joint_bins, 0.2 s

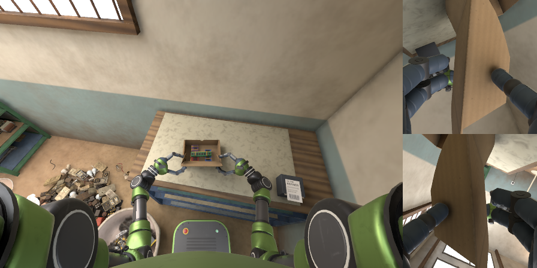R joints 17 -16 87 110 -58 118, 448 -104 1020, 33 90 -29, -85 16 -50, 45, tips 0 -32 145, 12 30 147, -12 30 147. L joints 18 -15 86 109 -59 119, 450 104 1020, 31 -90 -29, 86 14 50, 45, tips 0 32 146, 12 -30 146, -12 -30 147. Torso joints 826. Base. Head 0 56. Camera 102 0 1820, 56 0 -83, 0 -100 0

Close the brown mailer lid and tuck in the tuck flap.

128 128 128 128 128 128 93 128 127 129 128 128 128 128 128 128 128 128 127 129 127 127 92 128 128 128 128 128 128 128 128 128 128 128 128 128 128 128
